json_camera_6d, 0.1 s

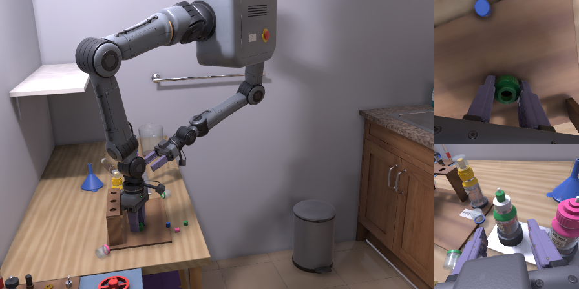R -271 81 1767, -68 57 -46, -67 -21 71, 60. L -258 264 1445, 4 95 31, -31 31 -90, 34. Base. Camera 717, -3 -95 -31
{"right": {"position": [-0.271, 0.081, 1.767], "rotation": [-0.309, -0.793, -0.525, -0.666, -0.214, 0.714], "gripper": 0.060}, "left": {"position": [-0.258, 0.264, 1.445], "rotation": [0.950, 0.063, -0.306, -0.310, 0.307, -0.900], "gripper": 0.034}, "base": [0.000, 0.000, 0.000]}

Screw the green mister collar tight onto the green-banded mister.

{"right": {"position": [-0.271, 0.081, 1.767], "rotation": [-0.309, -0.793, -0.525, -0.666, -0.214, 0.714], "gripper": 0.060}, "left": {"position": [-0.259, 0.247, 1.440], "rotation": [0.950, 0.064, -0.306, -0.310, 0.307, -0.900], "gripper": 0.000}, "base": [0.000, 0.000, 0.000]}
